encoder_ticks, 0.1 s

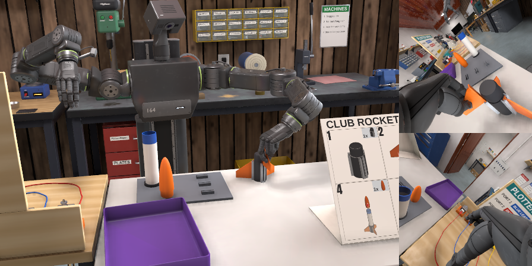R joints 156 75 -124 119 -87 81 -138, 440 -316 287, 0 0 -100, 100 0 0, 81, tips 13 -10 103, 18 89 104, 3 90 105, -11 90 102, -24 88 86. L joints 90 46 -94 62 136 -74 -77, 588 237 90, -1 -15 -99, -9 99 -15, 0, tips 12 -35 104, 21 -44 106, 5 -45 105, -8 -36 47, -18 -35 43. Torso joints 610. Base. Camera 1682 -209 533, -94 20 -29, 22 97 -3
3824,2896,633,3405,1064,2970,480,81,13,-10,103,18,89,104,3,90,105,-11,90,102,-24,88,86,3074,2570,977,2749,3601,1207,1174,0,12,-35,104,21,-44,106,5,-45,105,-8,-36,47,-18,-35,43,610,0,0,2048

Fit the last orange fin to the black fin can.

3824,2896,633,3405,1064,2970,480,81,13,-10,103,18,89,104,3,89,105,-11,90,102,-24,88,86,3064,2570,977,2748,3600,1213,1167,0,19,-70,81,13,-22,93,3,-26,93,-8,-35,47,-18,-35,43,610,0,0,2048
